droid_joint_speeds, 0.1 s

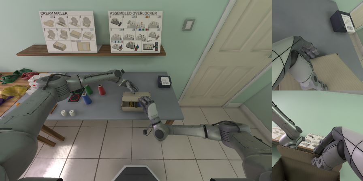R joints 35 41 -85 99 -89 -69 143, 543 -31 930, 83 51 -24, 29 -3 96, 2, tips 17 39 134, 25 57 136, 7 57 135, -12 59 131. L joints 67 36 -77 73 115 -42 48, 688 4 872, -52 -71 -48, -81 22 55, 84, tips 10 0 134, 25 -101 135, 7 -101 135, -11 -102 131. Torso joints 750. Base. Head 0 46. Camera 137 -1 1449, 69 0 -72, 0 -100 0

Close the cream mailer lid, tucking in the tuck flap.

[-0.22, -0.67, 0.16, -0.36, -0.08, -0.63, -1.06, 0.87, -0.005, -0.032, -0.002, 0.000, 0.055, 0.000, 0.000, 0.034, 0.000, 0.000, 0.027, 0.000, 0.01, -0.01, 0.00, 0.00, -0.01, 0.00, 0.01, 0.20, 0.000, 0.000, 0.000, 0.000, 0.000, 0.000, 0.000, 0.000, 0.000, 0.000, 0.000, 0.000, 0.000, 0.000, 0.000, 0.00, 0.00, 0.00]
